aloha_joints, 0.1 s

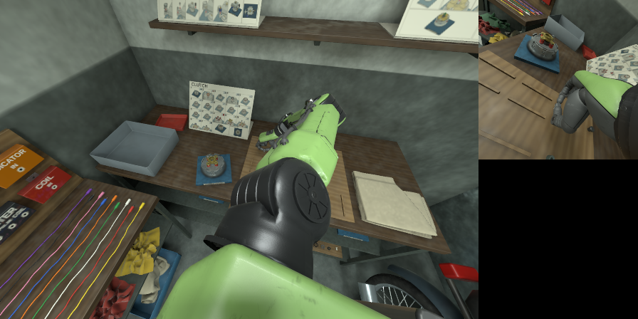R joints -56 76 51 46 70, 191 -656 87, -2 4 -100, 99 16 -1, 2, tips 18 33 106, 19 56 109, 7 44 63, -10 42 56. Torso joints 854. Base. Head -66 52. Camera 80 -69 752, 25 -56 -79, -91 -41 0
[-0.978, 1.333, 0.895, 0.806, 1.222, 0.02, 0.018, 0.033, 0.106, 0.019, 0.056, 0.109, 0.007, 0.044, 0.063, -0.010, 0.042, 0.056, 0.854, 0.000, 0.000, 0.000, -1.153, 0.909]

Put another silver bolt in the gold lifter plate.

[-0.999, 1.406, 0.970, 0.825, 1.165, 0.00, 0.018, 0.035, 0.105, 0.020, 0.051, 0.105, 0.007, 0.044, 0.063, -0.010, 0.042, 0.056, 0.854, 0.000, 0.000, 0.000, -1.152, 0.909]
